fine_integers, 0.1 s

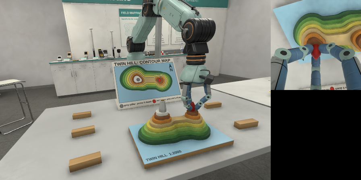R 644 13 925, 1 0 -100, -70 -71 0, 13, tips 0 -14 146, 13 7 146, -13 7 146. Base. Camera 1024 -304 1128, -92 25 -28, 28 96 -5
64378,1310,92460,-29044,11907,-78,1280,0,-1416,14603,1263,726,14618,-1259,715,14619,0,0,0

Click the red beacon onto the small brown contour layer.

64368,1311,91481,-29048,11909,-54,0,0,259,13718,-650,-553,13398,659,-463,13407,-1,-20,0
